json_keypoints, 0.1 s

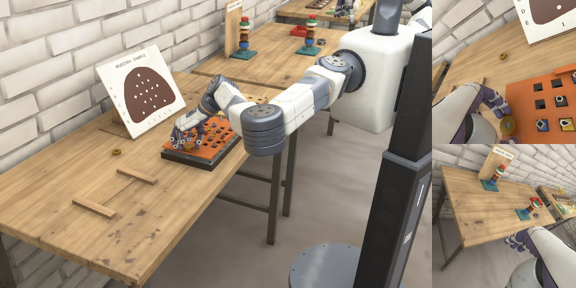R 397 -340 328, 0 0 -100, 88 -48 0, 96, tips 15 -12 123, 21 106 124, 4 106 125, -13 107 122, -28 104 102. L 376 484 61, 0 -1 -100, -67 -74 0, 36, tips 15 -21 124, 24 -72 126, 7 -73 125, -10 -40 66, -22 -39 59. Base. Camera -548 1207 726, 64 -59 -49, -67 -74 0
{"right": {"points": [397.0, -340.3, 447.7, 346.4, -312.8, 327.6, 448.4, -368.0, 327.9], "thumb": [15.0, -12.0, 123.1], "index": [21.1, 105.6, 124.2], "middle": [4.0, 106.3, 125.3], "ring": [-12.5, 106.7, 121.6], "little": [-28.1, 104.4, 102.2]}, "left": {"points": [375.2, 484.3, 181.4, 356.9, 462.7, 61.5, 394.5, 504.6, 61.4], "thumb": [14.9, -21.1, 124.4], "index": [24.2, -72.2, 125.8], "middle": [6.7, -72.7, 125.4], "ring": [-9.7, -40.2, 65.7], "little": [-21.5, -39.4, 59.1]}, "base": [0.0, 0.0, 0.000]}

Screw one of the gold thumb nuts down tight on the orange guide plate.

{"right": {"points": [397.3, -340.3, 447.5, 346.6, -312.8, 327.4, 448.6, -368.0, 327.7]}, "left": {"points": [376.5, 484.7, 181.1, 371.8, 456.8, 61.2, 381.1, 512.2, 61.1], "thumb": [14.7, -21.1, 124.4], "index": [24.2, -72.5, 125.9], "middle": [6.7, -73.3, 125.4], "ring": [-9.7, -39.9, 65.3], "little": [-21.3, -39.4, 58.8]}, "base": [0.1, 0.0, 0.000]}
